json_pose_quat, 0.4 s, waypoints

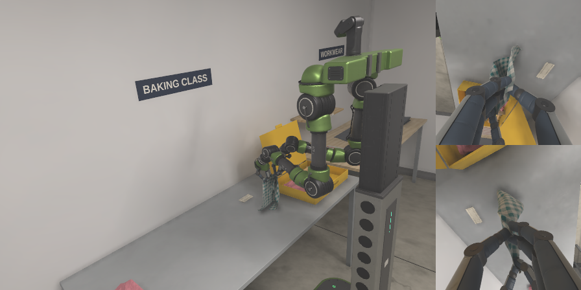R 477 9 249, 17 16 -97, -96 23 -13, 0, tips 0 -3 146, 12 7 148, -12 4 147. L 486 110 246, 11 -28 -95, 97 25 4, 0, tips 0 5 145, 12 -3 147, -12 -4 147. Base. Camera -569 1332 1040, 73 -61 -32, -66 -74 -10
{"right": {"position": [0.477, 0.009, 0.249], "rotation": [0.116, -0.621, 0.776, 0.009], "gripper": 0.000, "thumb": [0.000, -0.003, 0.146], "index": [0.012, 0.007, 0.148], "middle": [-0.012, 0.004, 0.147]}, "left": {"position": [0.486, 0.110, 0.246], "rotation": [0.132, 0.607, 0.780, -0.077], "gripper": 0.000, "thumb": [0.000, 0.005, 0.145], "index": [0.012, -0.003, 0.147], "middle": [-0.012, -0.004, 0.147]}, "base": [0.000, 0.000, 0.000]}

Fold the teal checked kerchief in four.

{"right": {"position": [0.414, 0.015, 0.217], "rotation": [0.112, -0.620, 0.776, 0.010], "thumb": [0.000, 0.022, 0.131], "index": [0.012, -0.014, 0.137], "middle": [-0.012, -0.016, 0.136]}, "left": {"position": [0.424, 0.118, 0.215], "rotation": [0.131, 0.605, 0.781, -0.077], "gripper": 0.001, "thumb": [0.000, -0.018, 0.131], "index": [0.012, 0.017, 0.136], "middle": [-0.012, 0.017, 0.136]}}
